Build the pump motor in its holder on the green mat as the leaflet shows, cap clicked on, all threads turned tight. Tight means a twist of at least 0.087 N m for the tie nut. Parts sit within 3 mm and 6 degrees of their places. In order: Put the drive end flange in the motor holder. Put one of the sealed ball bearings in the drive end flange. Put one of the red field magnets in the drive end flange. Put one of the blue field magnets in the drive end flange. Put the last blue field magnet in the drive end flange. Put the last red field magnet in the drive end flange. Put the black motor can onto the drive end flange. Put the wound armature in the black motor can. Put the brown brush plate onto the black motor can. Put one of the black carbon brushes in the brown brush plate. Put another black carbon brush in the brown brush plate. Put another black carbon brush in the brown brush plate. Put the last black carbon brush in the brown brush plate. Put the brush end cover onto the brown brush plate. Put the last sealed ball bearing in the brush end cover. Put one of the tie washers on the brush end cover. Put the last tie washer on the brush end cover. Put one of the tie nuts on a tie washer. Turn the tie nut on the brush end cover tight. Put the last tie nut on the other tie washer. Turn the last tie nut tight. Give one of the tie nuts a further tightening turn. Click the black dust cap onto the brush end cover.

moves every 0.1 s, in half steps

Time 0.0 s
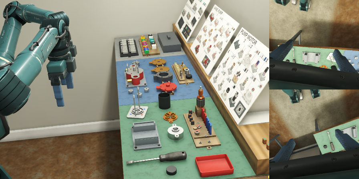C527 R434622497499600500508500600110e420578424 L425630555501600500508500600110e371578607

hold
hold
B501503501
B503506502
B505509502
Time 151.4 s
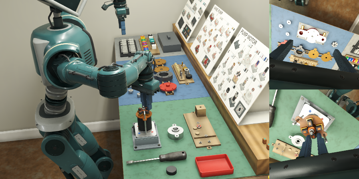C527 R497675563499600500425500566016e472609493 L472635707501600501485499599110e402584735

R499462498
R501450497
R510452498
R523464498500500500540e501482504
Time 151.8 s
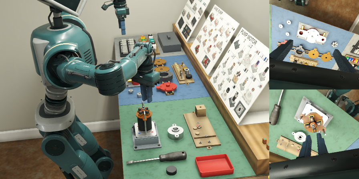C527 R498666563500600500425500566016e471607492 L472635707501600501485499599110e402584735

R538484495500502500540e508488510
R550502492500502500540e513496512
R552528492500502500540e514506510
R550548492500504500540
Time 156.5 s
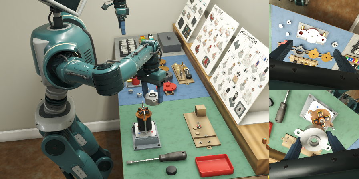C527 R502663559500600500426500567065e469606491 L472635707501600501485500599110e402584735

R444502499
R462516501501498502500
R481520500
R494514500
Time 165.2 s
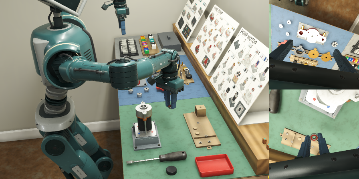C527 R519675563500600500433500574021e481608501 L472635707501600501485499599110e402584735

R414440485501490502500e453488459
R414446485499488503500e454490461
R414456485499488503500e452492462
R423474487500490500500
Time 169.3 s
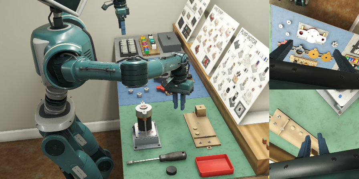C527 R533685571498600500414499551020e490611512 L472635707501600501485499599110e402584735

R584562527501490497500
R579560525499490498500
R563556520499492498500
R543552514
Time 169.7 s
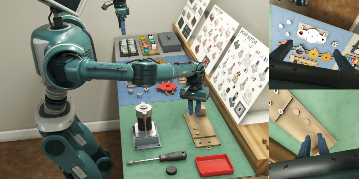C527 R548698576499600499411499545020e498619526 L473635707501600501485499599110e402584735

R522540507501498497500
R509528501
R502514499
hold
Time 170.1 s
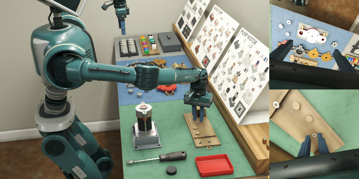C527 R551704577500600500410500544020e499624529 L472635707501600501485499599110e402584735

hold
hold
R500508500
R501514502e503502508
R499518503e503500509
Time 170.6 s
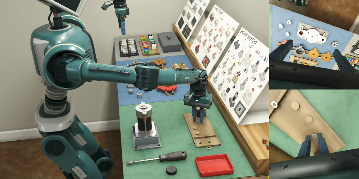C527 R551706577500600500410500544020e499624530 L472635707501600501485499599110e402584735

R500516500e502506506
hold
hold
hold
R500504500500498500497
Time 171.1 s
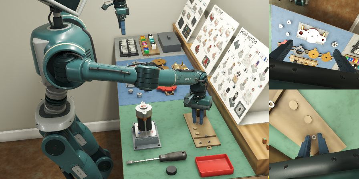C527 R551708578500600500410500544020e499625531 L472635707501600501485499599110e402584736

hold
R501504497500500500500
R503504497500502500497
hold
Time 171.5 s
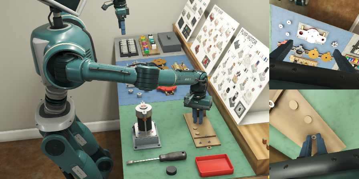C527 R551708578499600500410499544014e499625531 L472635707501600501485500599110e402584736

R500504500500500500497
hold
R500504500500500500497
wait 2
R499498498
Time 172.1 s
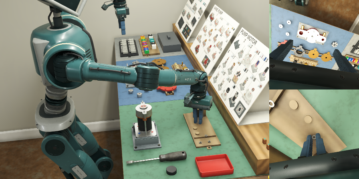C527 R551708578499600500410499544011e499625531 L472635707501600501485499599110e402584736

R499490498
R497474499
R494456500
R482446496
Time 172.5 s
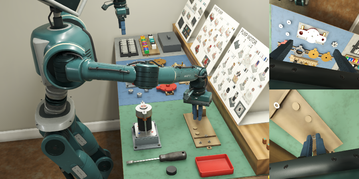C527 R550701577500600500410500544011e499622529 L472635707501600501485499599110e402584736

R462446495
R439446490e481458454
R422444490
R412442487
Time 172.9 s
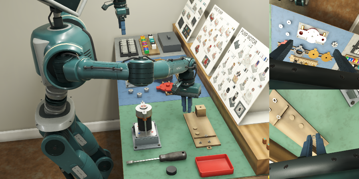C527 R537689575500600500410500544011e494614519 L472635707501600501485500599110e402584735

R410440486
R410440486
R410442488e462466454
R410442488
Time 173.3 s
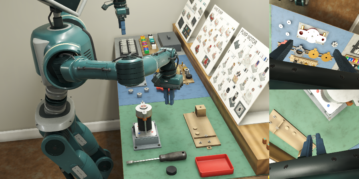C527 R518677573500600501410500544011e486608507 L472635707501600501485499599110e402584735

R410440488
R410446488
R414452486
R424470489
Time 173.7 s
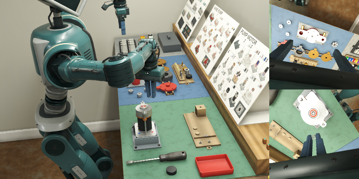C527 R500665570500600501410500544011e478604499 L472635707501600501485500599110e402584736

R440492492
R459510493
R480518497
R491518499
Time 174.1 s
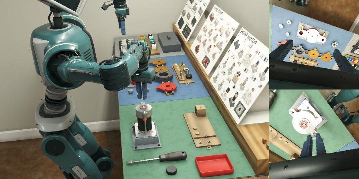C527 R493667569500600501410500544011e475605496 L472635707501600501485499599110e402584736

hold
hold
hold
R500502500
R501506502
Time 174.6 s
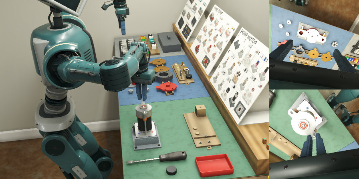C527 R493668569499600500410499544011e475605496 L472635707501600501485499599110e402584736

R501508502
R500510500e501496504
R500512500
R500512500
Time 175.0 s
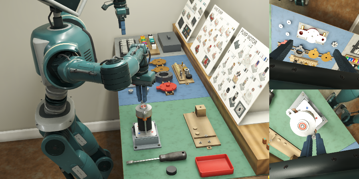C527 R493671569499600500410499544011e475605496 L472635707501600501485499599110e402584736

R500510500
R500508500
hold
R500502500
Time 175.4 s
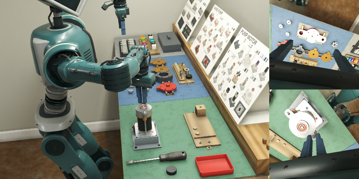C527 R493672569499600500410499544011e476606496 L472635707501600501485499599110e402584736

hold
hold
R500500500500500500506
hold
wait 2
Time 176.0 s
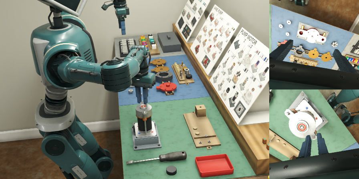C527 R493672569499600500410499544017e476606496 L472635707501600501485499599110e402584736

R500494500
R500484500
R504474499
R509464497500504500500
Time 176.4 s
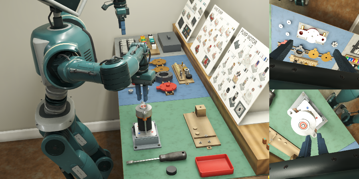C527 R493668569499600500410499544017e475605496 L472635707501600501485499599110e402584736

R521466493500510500503
R536480489500518500500
R551500483500526500500
R565516479498532501500
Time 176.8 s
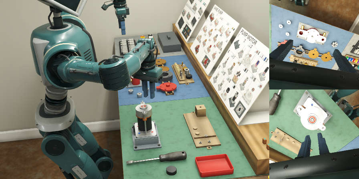C527 R502665566499600500418499557020e475604496 L472635707501600501485499599110e402584736

R574530475498536501500e511508507
R580542475500538500500e515508512
R580548475499538498500
R580552475499538498500
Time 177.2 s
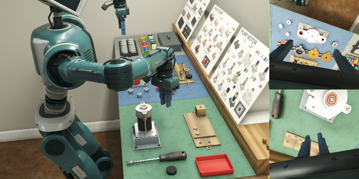C527 R518674561499600499437500577020e478606498 L472635707501600501485499599110e402584736

R580552475499538498500
R580552475499538498500
R580552475501540497500
R580552475502540499500
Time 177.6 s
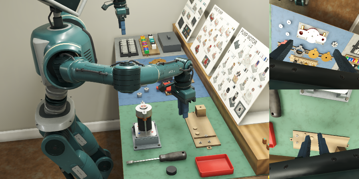C527 R535685555499600500461500592020e483611503 L472635707501600501485499599110e402584736

R580552475500538500500e533518539
R580552475499538498500
R573550478499534498500
R559548481500528500500
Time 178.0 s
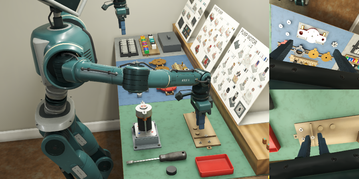C527 R551696550499600499486501599020e490616511 L472635707501600501485499599110e402584736

R543542489499520498500
R523532494499510498500
R508520499499504498500
hold
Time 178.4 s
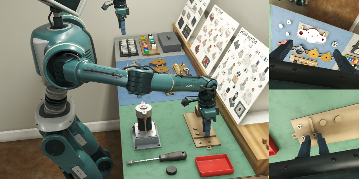C527 R555703549499600499493501600020e493621516 L472635707501600501485499599110e402584736

hold
hold
hold
R500506500
R500512500503500501500
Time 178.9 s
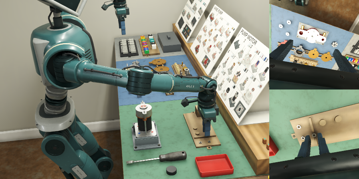C527 R555703549500600499493501600020e493621516 L472635707501600501485499599110e402584736

R500516500
R499516498500500500500
hold
hold
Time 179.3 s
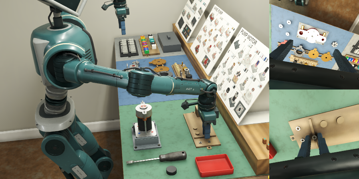C527 R555706549499600499493501600020e493623516 L472635707501600501485499599110e402584736

hold
R500500500500500500497
hold
R500500500500500500497
R500500500500500500497
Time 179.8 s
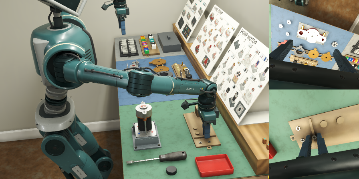C527 R555706549499600499493501600014e493623516 L472635707501600501485499599110e402584736

hold
R500500500500500500497
hold
R500500500500500500497
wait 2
R500496500
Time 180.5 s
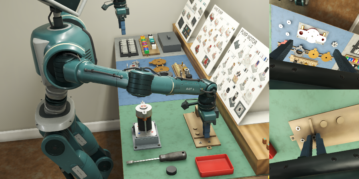C527 R555706549499600499493501600011e493623516 L472635707501600501485499599110e402584736

R500486500
R496474499
R487460500
R468452501e481464471
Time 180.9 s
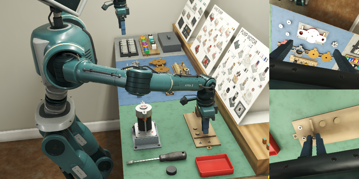C527 R553699549500600499493501600011e492620514 L472635707501600501485499599110e402584736

R447448500
R427448499
R416446498
R412444498
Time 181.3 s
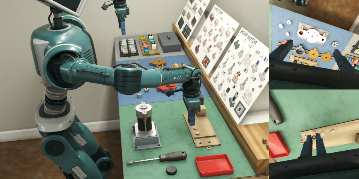C527 R538688549500600499493501600011e484613504 L472635707501600501485499599110e402584735

R410442499
R408442499e446482451
R408444499e446482456
R410444499
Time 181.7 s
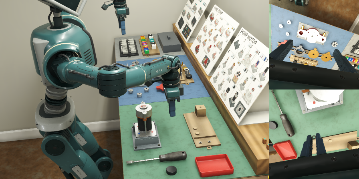C527 R519676549500600500493500600011e472609493 L472635707501600501485499599110e402584736

R410444499
R412448498
R415458499
R427476499
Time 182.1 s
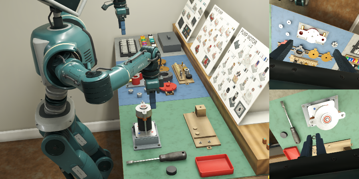C527 R501666549500600500493500600011e461610486 L472635707501600501485500599110e402584736

R444496499
R463510498
R481518500
R492516501
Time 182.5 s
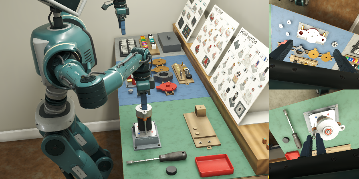C527 R494668548500600500493500600011e457612483 L472635707501600501485499599110e402584736

R498510501
hold
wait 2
R500502500
R500504500
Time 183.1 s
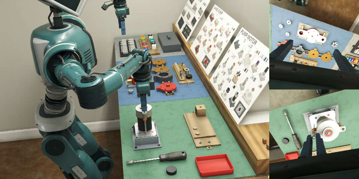C527 R494668548499600500493500600011e457612483 L472635707501600501485499599110e402584735

R500508500
R500510500
R500512500
R500512500
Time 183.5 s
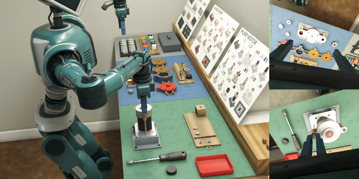C527 R494670548499600500493500600011e457613483 L472635707501600501485499599110e402584735

R500510500
R500508500
hold
hold
